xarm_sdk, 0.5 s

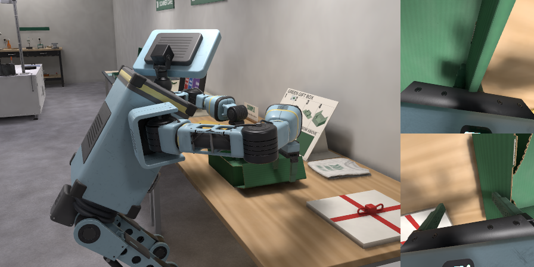R 499 -285 896, 0 3 -100, 1 100 3, 109. L 495 121 816, 0 1 -100, -1 100 1, 9. Base. Camera -182 -1409 1404, 30 91 -27, 95 -32 -1
right.set_servo_cartesian([499.4, -284.7, 895.8, 178.4, 0.2, 179.4])
right.set_gripper_position(845)
left.set_servo_cartesian([495.3, 121.2, 815.7, 179.2, 0.0, -179.2])
left.set_gripper_position(69)
base.move(0.0, 0.0, 0.0)

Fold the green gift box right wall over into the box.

right.set_servo_cartesian([500.0, -273.5, 906.1, 177.7, 0.2, 179.3])
right.set_gripper_position(850)
left.set_servo_cartesian([493.8, 122.1, 806.6, 176.9, -0.1, -179.2])
left.set_gripper_position(5)
base.move(0.0, 0.1, 0.0)
